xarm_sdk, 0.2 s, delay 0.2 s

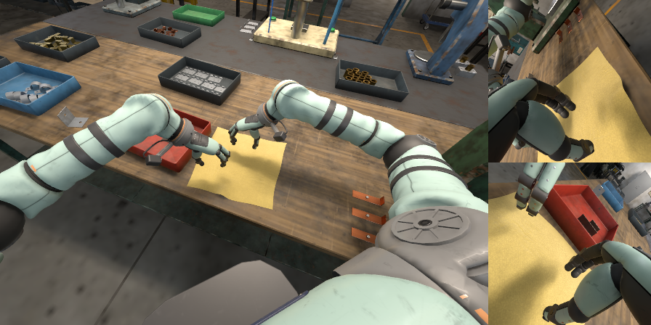R 484 -224 52, 0 1 -100, 65 76 1, 52, tips 13 7 105, 18 73 106, 4 72 106. L 439 -104 69, 8 -10 -99, 39 92 -6, 43, tips 13 -12 104, 18 -68 105, 3 -68 106. Camera 133 -35 494, 52 -29 -81, -42 -91 5
right.set_servo_cartesian([483.5, -223.7, 52.3, 179.6, -0.5, 139.8])
right.set_gripper_position(553)
right.move_thumb(12.5, 7.5, 104.8)
right.move_index(17.9, 72.5, 105.7)
right.move_middle(3.9, 72.4, 105.7)
left.set_servo_cartesian([439.2, -103.6, 68.8, -176.7, 6.4, 157.1])
left.set_gripper_position(458)
left.move_thumb(12.5, -11.6, 104.2)
left.move_index(18.2, -67.8, 105.2)
left.move_middle(3.1, -67.5, 105.5)

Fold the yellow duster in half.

right.set_servo_cartesian([530.7, -263.1, 54.4, 179.5, -0.3, 141.0])
right.set_gripper_position(411)
right.move_thumb(12.6, 17.6, 103.9)
right.move_index(17.8, 64.3, 104.7)
right.move_middle(3.9, 65.7, 104.7)
left.set_servo_cartesian([391.2, -142.5, 57.6, -179.3, 6.6, 144.6])
left.set_gripper_position(462)
left.move_index(18.2, -67.4, 105.2)
left.move_middle(3.1, -67.2, 105.5)
